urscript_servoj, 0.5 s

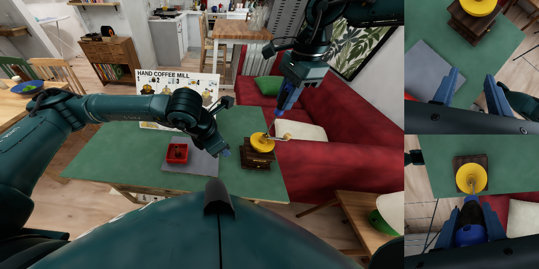R joints 132 37 -126 96 -60 83 129, 466 -206 1164, 0 -5 -100, 99 13 0, 32. L joints 79 28 -82 125 -113 73 36, 363 -36 1055, 23 -45 -86, -89 -46 0, 40. Torso joints 469. Base. Head 5 48. Camera 107 7 1395, 67 6 -74, 9 -100 0
servoj([2.3106, 0.6372, -2.1918, 1.6816, -1.0410, 1.4404, 2.2580]) # right
rq_move(180) # right
servoj([1.3843, 0.4821, -1.4259, 2.1875, -1.9733, 1.2747, 0.6225]) # left
rq_move(163) # left
set_torso([0.469])
set_base([0.000, 0.000, 0.0000])
set_head([0.0862, 0.8388])

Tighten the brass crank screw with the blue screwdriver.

servoj([2.2525, 0.6902, -2.0773, 1.7015, -1.1231, 1.4800, 1.6372]) # right
rq_move(255) # right
servoj([1.3841, 0.4835, -1.4256, 2.1878, -1.9730, 1.2738, 0.6213]) # left
